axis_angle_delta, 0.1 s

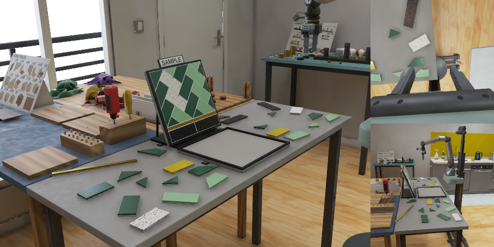R 470 -32 296, 0 0 -100, -1 -100 0, 70. Base. Camera -428 1792 581, 65 -69 -31, -73 -68 -3

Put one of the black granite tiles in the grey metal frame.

position: 2.1 1.0 -4.7; rotation: 0.00 0.00 -1.00 3.0; gripper: 5.9
